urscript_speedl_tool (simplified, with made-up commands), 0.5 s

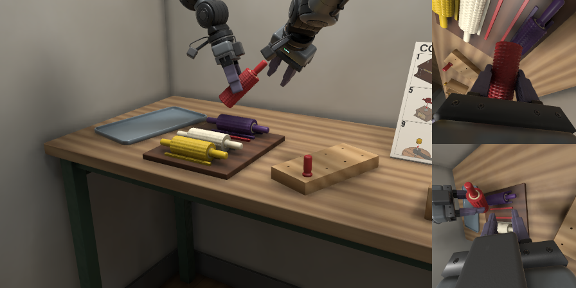R 145 250 1127, -20 76 62, 73 54 -42, 31. L 51 307 1245, 31 91 -27, 23 20 95, 46. Base. Camera 459, -1 35 94, 100 3 0

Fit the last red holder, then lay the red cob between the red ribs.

right: speedl(in_tool([-0.159, 0.175, -0.069, -0.59, -0.01, -0.21]), a=5)
right: rq_move(171)
left: speedl(in_tool([0.012, 0.006, 0.009, -0.01, -0.32, -1.92]), a=5)
left: rq_move(156)
set_base([0.000, 0.000, 0.000])
